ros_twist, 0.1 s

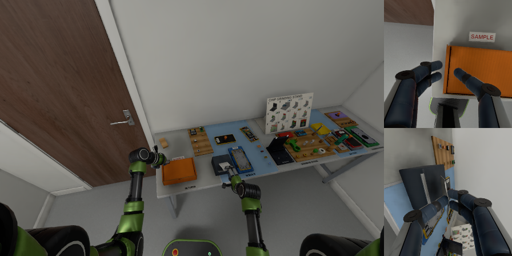R 521 -206 134, 91 20 -35, 34 8 94, 0, tips 0 -7 144, 12 7 146, -12 7 146. L 541 205 133, 26 6 -96, 21 -98 0, 20, tips 0 19 145, 12 -18 146, -12 -18 147. Base. Camera 111 2 943, 68 2 -74, 3 -100 0

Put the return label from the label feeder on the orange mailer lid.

right_twist: {linear: {x: -0.008, y: 0.228, z: 0.019}, angular: {x: 0.00, y: 0.05, z: -0.01}}
right_gripper: {position: 0.000}
right_thumb: {thumb_x: 0.000, thumb_y: 0.000, thumb_z: 0.000}
right_index: {index_x: 0.000, index_y: 0.000, index_z: 0.000}
right_middle: {middle_x: 0.000, middle_y: 0.000, middle_z: 0.000}
left_twist: {linear: {x: 0.000, y: 0.000, z: 0.000}, angular: {x: 0.00, y: 0.00, z: 0.00}}
left_gripper: {position: 0.020}
left_thumb: {thumb_x: 0.000, thumb_y: 0.000, thumb_z: 0.000}
left_index: {index_x: 0.000, index_y: 0.000, index_z: 0.000}
left_middle: {middle_x: 0.000, middle_y: 0.000, middle_z: 0.000}
cmd_vel: {linear: {x: 0.000, y: 0.000}, angular: {z: 0.00}}
